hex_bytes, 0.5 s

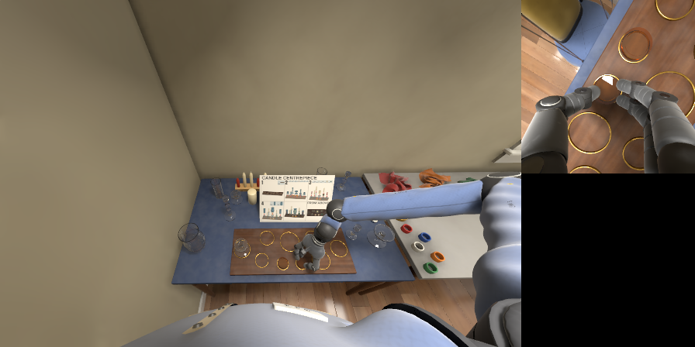R 209 931 268, -22 96 -18, -49 5 87, 27, tips 0 -25 175, 15 23 177, -15 26 178. Base. Camera 985, 0 74 68, 100 0 0

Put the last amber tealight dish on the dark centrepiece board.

8257F577B7FB7A2808EBE800800800800800800800800800800800800
